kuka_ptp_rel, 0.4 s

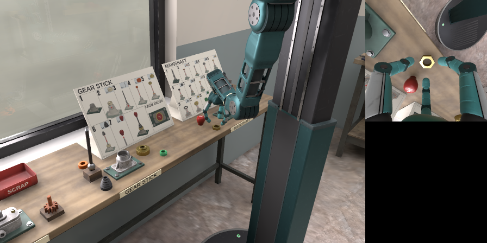R joints 98 9 92 -27 -71 -137, -22 -394 49, 0 0 -100, 75 66 0, 59, tips 0 -38 153, 33 19 152, -32 19 152. Torso joints 761. Base. Camera 720 752 739, -39 -80 -46, -90 43 2

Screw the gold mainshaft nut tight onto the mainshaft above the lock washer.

PTP_REL {A1 -0.08, A2 -0.33, A3 -1.49, A4 -0.34, A5 1.59, A6 0.95}
GRIP(53.0)
SET_thumb({thumb_x 0.0, thumb_y 5.2, thumb_z 0.5})
SET_index({index_x -4.5, index_y -1.6, index_z 0.0})
SET_middle({middle_x 3.9, middle_y -2.4, middle_z 0.1})
